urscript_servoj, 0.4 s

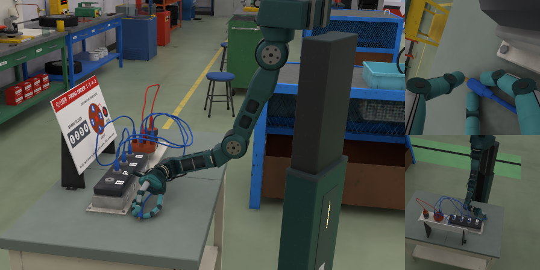R joints -27 12 59 99 -83 70, 318 374 871, -24 80 -55, 16 -53 -83, 25, tips 0 -21 153, 18 10 153, -18 10 153. Torso joints 750. Base. Camera -704 1374 1659, 57 -74 -34, -79 -62 3
servoj([-0.4654, 0.2058, 1.0353, 1.7337, -1.4414, 1.2170])
rq_move(211)
set_thumb([0.000, -0.021, 0.153])
set_index([0.018, 0.010, 0.153])
set_middle([-0.018, 0.010, 0.153])
set_torso([0.750])
set_base([0.000, 0.000, 0.0000])

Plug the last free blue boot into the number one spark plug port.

servoj([-0.4651, 0.2135, 1.0107, 1.7322, -1.4426, 1.2016])
rq_move(243)
set_thumb([0.000, -0.012, 0.150])
set_index([0.007, 0.004, 0.149])
set_middle([-0.007, 0.004, 0.149])
